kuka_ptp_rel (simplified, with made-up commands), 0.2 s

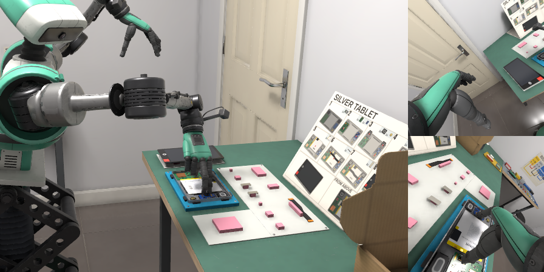R joints 114 37 -115 101 82 -105 151, 493 -217 881, -2 1 -100, -1 -100 -1, 96, tips 16 -11 123, 24 103 125, 6 106 125, -10 43 56, -22 42 51. L joints 116 65 -58 126 -90 105 -122, 400 208 1166, 0 0 -100, -100 0 0, 96, tips 15 12 123, 21 -106 124, 4 -106 125, -13 -107 122, -28 -104 102. Torso joints 208. Base. Camera 83 -1512 1494, 29 90 -33, 96 -29 3

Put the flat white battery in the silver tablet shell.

R: PTP_REL {A1 0.46, A2 0.12, A3 0.36, A4 0.16, A5 0.33, A6 -0.56, A7 -0.18}
L: PTP_REL {A1 0.00, A2 0.11, A3 0.05, A4 0.06, A5 0.06, A6 -0.02, A7 -0.03}
